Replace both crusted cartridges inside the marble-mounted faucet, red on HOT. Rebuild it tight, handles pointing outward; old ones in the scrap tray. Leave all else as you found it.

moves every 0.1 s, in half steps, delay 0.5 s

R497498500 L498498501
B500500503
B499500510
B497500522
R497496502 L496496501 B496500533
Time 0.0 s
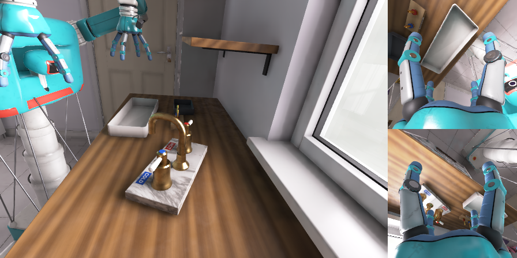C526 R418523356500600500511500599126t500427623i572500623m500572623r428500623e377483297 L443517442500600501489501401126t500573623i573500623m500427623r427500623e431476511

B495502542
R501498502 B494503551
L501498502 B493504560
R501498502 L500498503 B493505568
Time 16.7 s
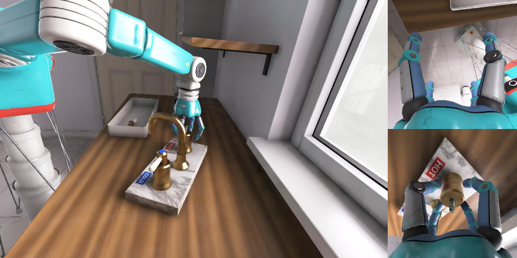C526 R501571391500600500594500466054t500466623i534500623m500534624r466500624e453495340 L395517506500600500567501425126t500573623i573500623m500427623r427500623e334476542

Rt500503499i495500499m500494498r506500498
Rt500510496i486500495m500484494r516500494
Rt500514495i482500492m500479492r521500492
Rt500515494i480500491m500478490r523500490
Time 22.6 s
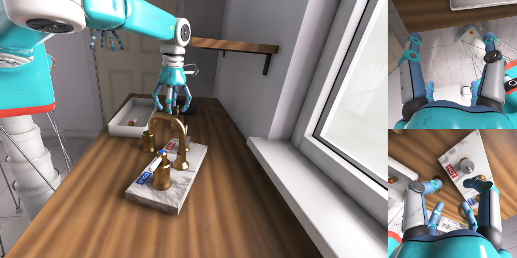C526 R491547393499600500486500401056t500466623i535500623m500535623r465500623e448488335 L395517506500600500567501425126t500573623i573500623m500427623r427500623e334476542

R499520498
hold
hold
hold
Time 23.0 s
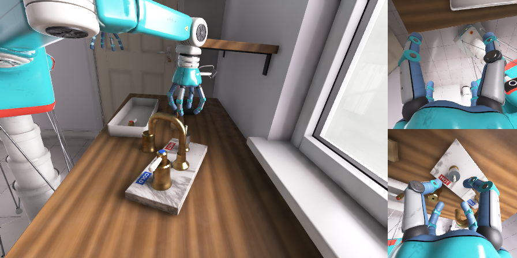C526 R500551391499600500467500406056t500465623i535500623m500535623r465500623e451490338 L395517506500600500567501425126t500573623i573500623m500427623r427500623e334476542

R499510498502506499500
R499524498502512499500
R500534497500514500500
R502538499500512500500
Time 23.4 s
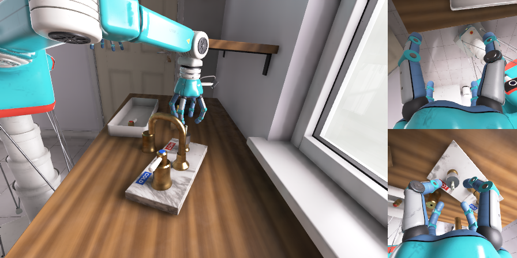C526 R501556391499600500466500406056t500465623i535500623m500535623r465500623e451491338 L394517506500600500567501425126t500573623i573500623m500427623r427500623e334476542

R500540500
R497538500500502500500
R499536498e506504508
R500530500t500504500i496500500m500496500r504500500
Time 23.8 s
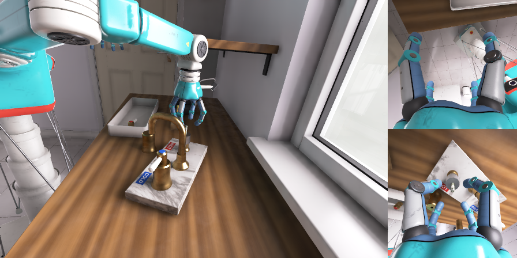C526 R500558391500600500462500408056t500465623i535500623m500535623r465500623e451492338 L394517506500600500567501425126t500573623i573500623m500427623r427500623e334476542

R498516501m500495500r505500500
R498506497t500504500i496500500
Rt500504500i496500500m500495500r505500500
Rt500504500i496500500m500495500r505500500
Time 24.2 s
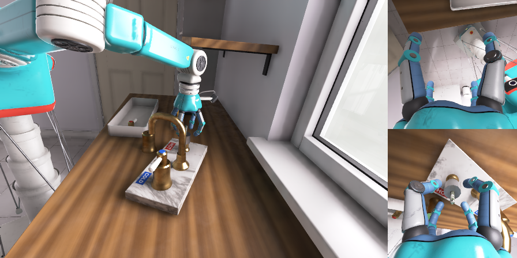C526 R501568391500600500457500410056t500465623i535500623m500535623r465500623e453494339 L395517506500600500567501425126t500573623i573500623m500427623r427500623e334476542

Rt500504500i496500500m500495500r505500500
Rt500504500i496500500m500495500r505500500
Rt500504500i496500500m500495500r505500500
Rt500504500i496500500m500495500r505500500
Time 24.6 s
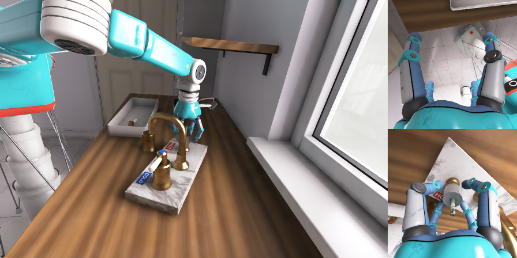C526 R501572391500600500457500410048t500469623i531500623m500531623r469500623e454495340 L395517506500600500567501425126t500573623i573500623m500427623r427500623e334476542

R500498500t500504500i496500500m500495500r505500500
R500498500t500502500i496500500m500499500r500500499
Rt500499500i496500500m500500499r499500499
Rt500501500i499500500m500497499r503500499
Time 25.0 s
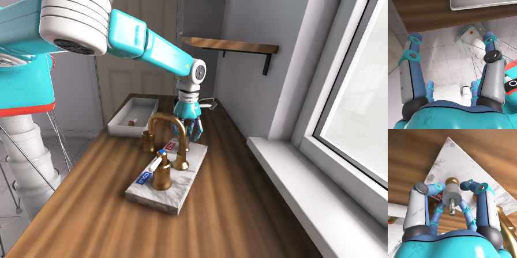C526 R501572391500600500457500410038t500474623i527500623m500526623r474500623e454495340 L395517506500600500567501425126t500573623i573500623m500427623r427500623e334476542

Rt500512495i485500493m500481492r519500492
Rt500521489i473500484m500470483r531500483
R500498500t500521489i471500483m500469482r531500482
hold
Rt500523487i469500480m500466478r534500478
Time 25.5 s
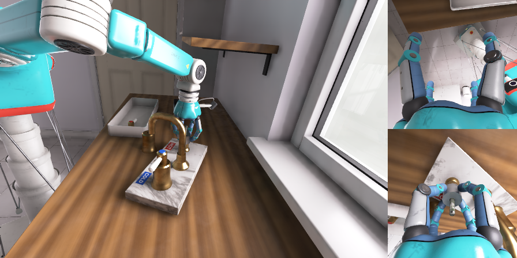C526 R501572391500600500457500410033t500477623i522500623m500523623r476500623e454495340 L395517506500600500567501425126t500573623i573500623m500427623r427500623e334476542

Rt500525485i466500477m500464475r537500475
Rt500527483i464500474m500461471r539500472
hold
R500496500499480498500
R500496500499442498500
R502496499500412500500
R502496499500398500500
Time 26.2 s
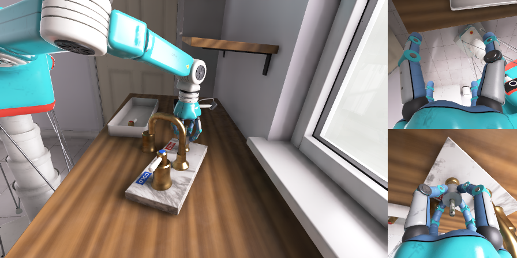C526 R501573391499600500457500410028t500479622i520500622m500521623r479500623e454495340 L394517506500600500567501425126t500573623i573500623m500427623r427500623e334476542

R500496497500392500500
R500496497500388500500
R500496497500390500500
R500496497500390500500
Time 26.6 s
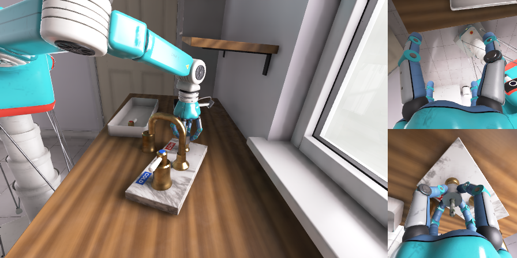C526 R501573391500600500484500401028t500479622i520500622m500521623r479500622e454495340 L394517506500600500567501425126t500573623i573500623m500427623r427500623e334476542

R500496497500390500500e498494501
R500496497500390500500
R502496499499388498500
R502496499500388500500
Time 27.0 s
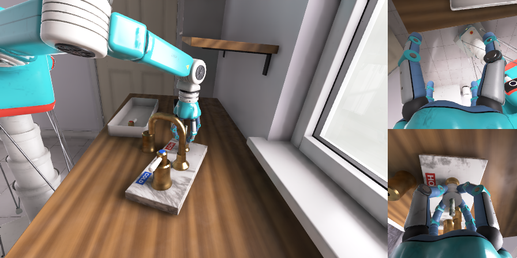C526 R501573391500600500561500421028t500479622i520500622m500521623r479500623e454496340 L395517506500600500567501425126t500573623i573500623m500427623r427500623e334476542

R502496499500390500500
R502496499500390500500
R502496499500394500500
R502496499500400500500
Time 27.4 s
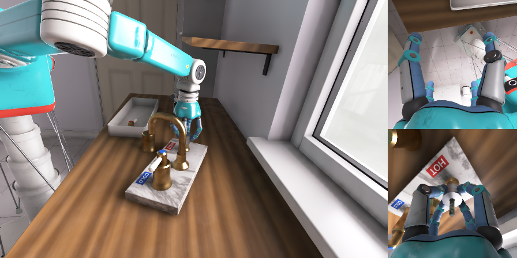C526 R501572391500600500600500492028t500479622i520500622m500521623r479500622e454496340 L394517506500600500567501425126t500573623i573500623m500427623r427500623e334477542

R502496499500426500500
R502498499499466498500
hold
hold
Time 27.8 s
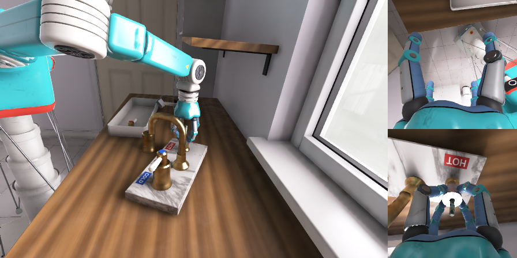C526 R500572391500600500566500575028t500479622i520500622m500521623r479500622e453497340 L394517506500600500567501425126t500573623i573500623m500427623r427500623e334477542

Rt500521488i471500482m501469480r531500480
R502498499500504500500t500508497i489500496m500488495r512500495
R502498499500512500500t500499500i501500500m500501500r499500500
R502498499500522500500t500498500i502500500m500502500r498500500
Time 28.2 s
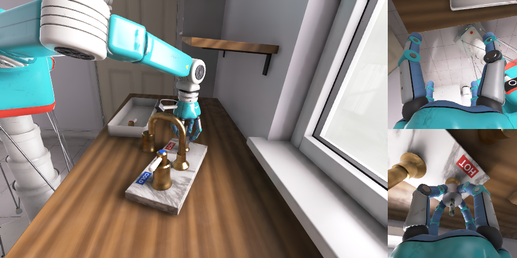C526 R500572391500600500537500593028t500479622i520500622m500521623r479500622e453497339 L394517506500600500567501425126t500573623i573500623m500427623r427500623e334477542

R502498499502546499500t500497500i502500500m500503500r497500500
R499498498502570499500t500497500i503500500m500503500r496500500e501494502
R499498498500590500500t500495500i504500500m500505500r495500500
R499498498500604500500t500497500i504500500
R499500498500610500500t500498500i503500500
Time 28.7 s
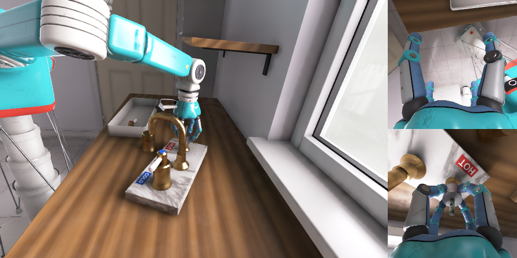C526 R501572391500600500545500589033t500477623i523500623m500523623r477500623e453497339 L394517506500600500567501425126t500573623i573500623m500427623r427500623e334477542

R499496498502610499500
R497496500502610499500
R499498498502610499500e500492503
R499498498500610500500
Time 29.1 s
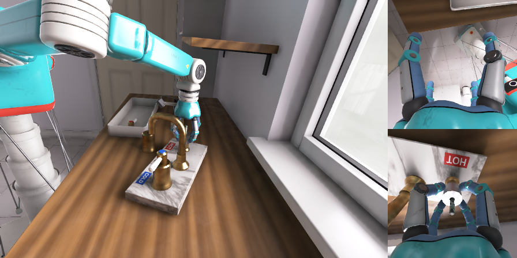C526 R501572391500600500585500553040t500473623i527500623m500526623r473500623e454496340 L394517506500600500567500425126t500573623i573500623m500427623r427500623e334476542

R500496500503610500500
R498496501502610499500
R499496498500610500500
R499498498500610500500
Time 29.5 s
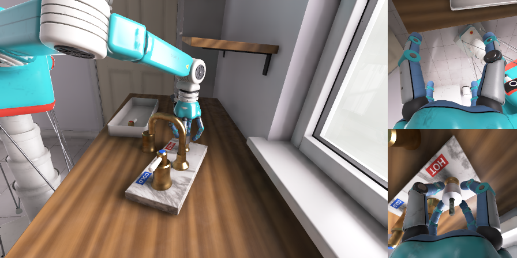C526 R501573391500600500593500463043t500472623i529500623m500528623r472500623e454496340 L394517506500600500567501425126t500573623i573500623m500427623r427500623e334476542

R499498498502608499500t500504500i496500500m500496500r503500500
R499498498502596499500t500511500i489500500m500489500r511500500
R499498498500580500500t500511500i489500500m500489500
R497498500500548500500t500506498i490500497m500490497r510500497e501492504
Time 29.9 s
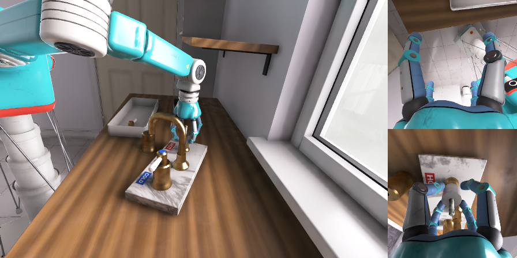C526 R501572391500600500544500410043t500472623i529500623m500528623r472500623e454496340 L395517506500600500567501425126t500573623i573500623m500427623r427500623e334476542

R499498498t500515491i478500487m500476486r524500486
R499494498500502500500t500525483i466500475m500464473r535500474
R500490500500494500500t500520488i473500483m500471481r529500482
R500488500500462500500t500521488i472500482m500470481r530500481
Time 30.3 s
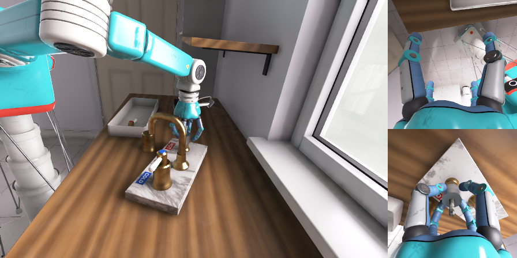C526 R501572391500600500470500405033t500477623i523500623m500523623r476500623e453496340 L394517506500600500567501425126t500573623i573500623m500427623r427500623e334476542

R500488500500426500500t500523486i469500479m500467477r533500478
R499488498500404500500t500525484i466500475m500464473r536500474
R499488498502394499500
R499488498502390499500
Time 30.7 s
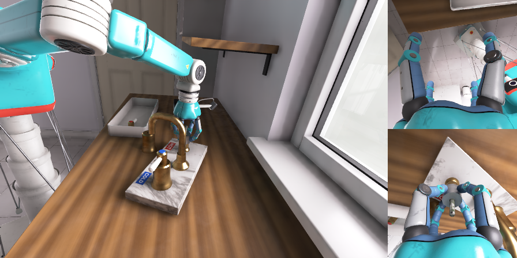C526 R501573391500600500457500410029t500479622i520500622m500521622r478500622e454495340 L395517506500600500567501425126t500573623i573500623m500427623r427500623e334476542

R499488498499390498500
R499488498499390498500
R500488497500390500500
R500488497500390500500
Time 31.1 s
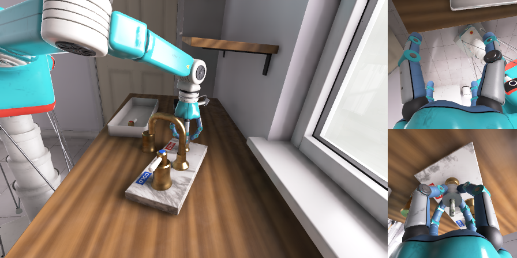C526 R501573391499600500513500401029t500479622i520500622m500521622r478500622e454495340 L395517506500600500567501425126t500573623i573500623m500427623r427500623e334476542

R500488497500390500500e498492501
R500488497499390498500
R500488497499390498500
R500488497500390500500
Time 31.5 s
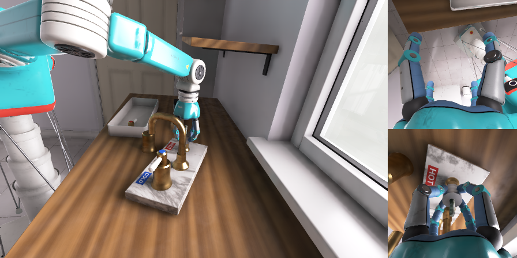C526 R501573391500600500583500444028t500479622i520500622m500521622r479500622e453496340 L395517506500600500567501425126t500573623i573500623m500427623r427500623e334476542

R502488499500392500500
R502488499499398498500
R502488499499410498500
R502490499500446500500
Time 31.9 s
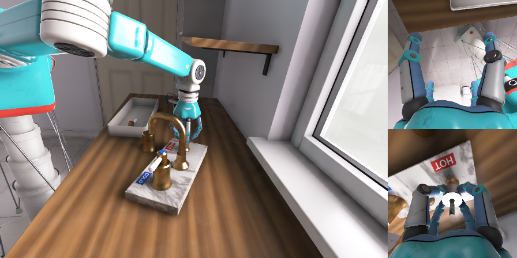C526 R500573391500600500597500524028t500479622i520500622m500521622r479500622e453496340 L395518506499600500567501425126t500573623i573500623m500427623r427500623e334477542

hold
hold
hold
R502492499t500514493i481500490m500479489r520500489
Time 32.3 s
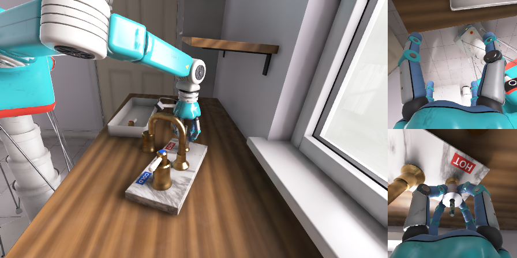C526 R500572391500600500545500589028t500479622i521500622m500521622r479500622e453497339 L395517506500600500567501425126t500573623i573500623m500427623r427500623e334477542

R502494499500504497500t500501500i499500500m500499500r501500500
R502496499500510497500t500499500i501500500m500501500r499500500
R502496499500522500500t500498500i502500500m500502500r497500500
R500498500500546500500t500497499i502500499m500503499r497500499
R497498500500572500500i502500500m500503500r496500500
R496498498500592500500t500498499i501500499m500503500e501496502
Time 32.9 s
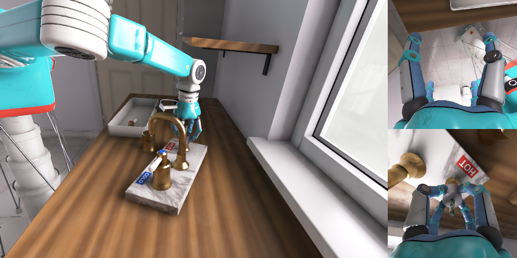C526 R500573391499600500537500593029t500479622i521500622m500521622r479500622e453497339 L395517506500600500567501425126t500573623i573500623m500427623r427500623e334477542

R499498498501604502500t500499500i501500500
R499498498503608500500i502500500m500502500r498500500
R499500498500610500500t500499501m500502501
R499498498500610500500t500498501i502500501r498500501
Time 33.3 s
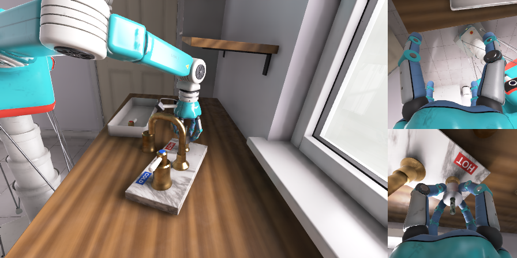C526 R501572391500600500554500584035t500475623i525500623m500523623r476500622e453497339 L395517506500600500567501425126t500573623i573500623m500427623r427500623e334477542

R497498500502610499500i502500501e500492503
R497496500502610499500m500501500
R500496500500610500500
R499498498500610500500
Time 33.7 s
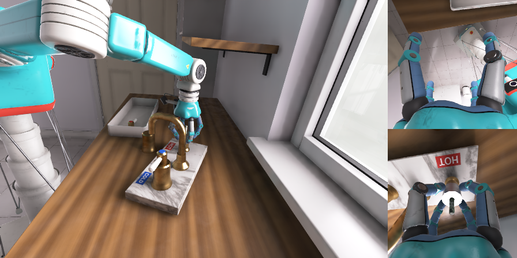C526 R501572391500600500599500514040t500473622i526500622m500527623r473500622e454497339 L395518506500600500567501425126t500573623i573500623m500427623r427500623e334476542

R499498498502610499500
R499496498502610499500
R499496498500608500500t500504500i496500500m500495500r505500500
R499498498500598500500t500511500i488500500m500488500r512500500
